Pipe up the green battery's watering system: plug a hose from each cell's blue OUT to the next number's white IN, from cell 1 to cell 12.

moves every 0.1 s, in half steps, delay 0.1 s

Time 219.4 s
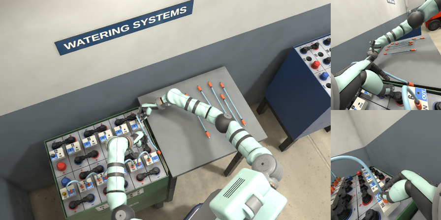C564 R475866415458545421413503549000t512533605i514548606m506538553e575839399 L482854380537593491461507408005t512473604i513448605m506463563e466815291

hold
Li499499500
R502516496
R504518496
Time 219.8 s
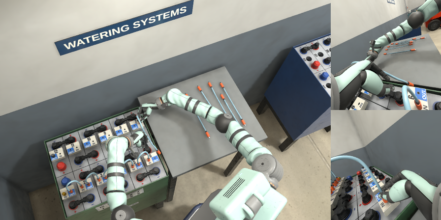C564 R475866415457545421413503549000t512533605i514548606m506538553e575839399 L482854380537593491461507408005t512473604i513448605m506463563e466815291

R504518496
hold
hold
R502512496
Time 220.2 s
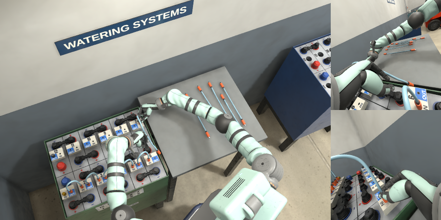C564 R475867415457545421413503549000t512533604i514548606m506538553e575839399 L482854380537593491461507408005t512473604i513448605m506463563e466815291

hold
hold
R502508496
R503502494
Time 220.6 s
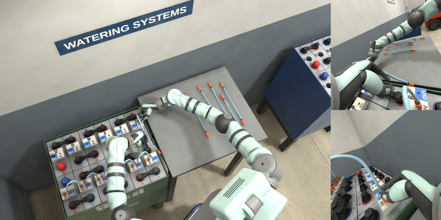C564 R475867415457545421413503549000t512533604i514548606m506538553e575839399 L482854380536593491461507408005t512473604i513448605m506463563e466815291

R503500494
R503496494
R503494494 Li500500499
R503494494
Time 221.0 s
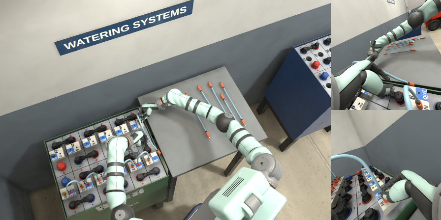C564 R475867415458545422413503549000t512533604i513548606m506538553e576839400 L482854380537593491461507408005t512473604i513448605m506463563e466815291

hold
hold
Li499499501
hold
Rt508542469i511457467 Lt500505501i499494501
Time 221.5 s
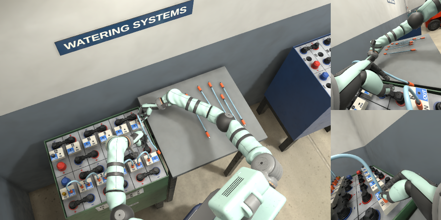C564 R475867415458546422413503549000t512533604i513548606m506538553e577839400 L482854380537593491461507408005t512473604i513448605m506463563e465814291

R502496496t506534480i508464477m500500502 Lt500506500i499493500
R500494498t503513494i503484493m500499506 Li499493500
R505492506t501496500i500501499 L501496494i500495500
R511486515t501494500i499504499m500500507 L501492490
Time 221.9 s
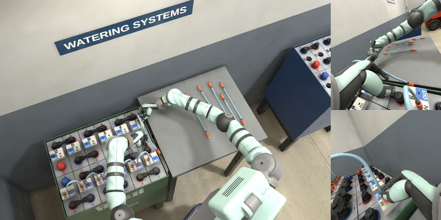C564 R475866415458546422413503549000t512533604i513548606m506537555e576839400 L482854380537593491461507408013t512478604i512442605m506463563e465814291

R527478530t501494500i499504499 L500486484
R542472538m500499503 L498478476i500502500
R553466529495500492500t500498500i500501500m500500502 L496466462
R559466508492498483500 L493454450
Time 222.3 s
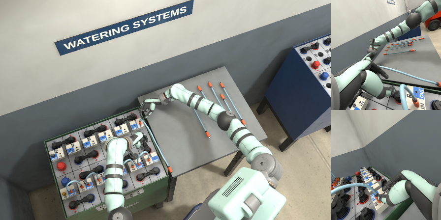C564 R480863422458545422413503549005t512527604i513552605m506537562e578837402 L481851377536593491461507408015t512479604i512440606m506463563e463813288

R550472475492498477500t500501500 L493452448
R535478446490500475500 L493458452i500501500
R527486427487498473500 L494464454
R522492415487498473500 L494468456
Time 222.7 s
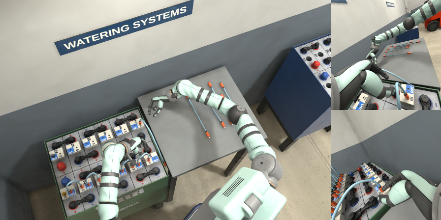C564 R491857418465546418414520548005t512527604i513552605m506537563e591833408 L480842367536593492461507408014t512479604i512442606m506463563e458808277

R522498414490502477500 L494478462
R526508417490508481500 L497486470
R536532432490516483500 L498492484
R543552448492522485500
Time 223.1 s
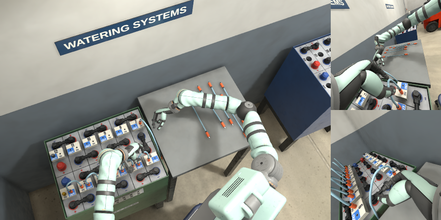C564 R497859398470545416423540549005t512527604i513552605m506537563e603828411 L478837359536593492461507408014t512479604i513442606m506463563e455806269

R530550457495520490500
R508536463497514494500
R493520469498508496500
R487508473
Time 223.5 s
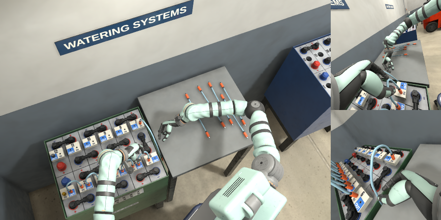C564 R502868391463544418432547557005t512527604i513552605m506537563e608828411 L479837359536593491461507408014t512479604i513442606m506463563e455806270

R490502481 L502498496
R495498488
R497496494
hold
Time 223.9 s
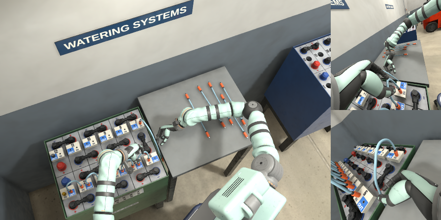C564 R499870387462544419433548557005t512527604i513552605m506537563e606828410 L478837359537593491461507408014t512479604i513442606m506463563e455806269

hold
hold
hold
R502498498
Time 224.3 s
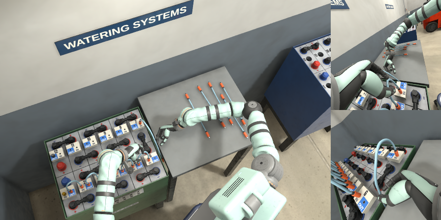C564 R499870387462544419433548557005t512527604i513552605m506537563e605828410 L479837359537593491461507408014t512479604i513442606m506463563e455806270

hold
hold
hold
R500498498
R496504496
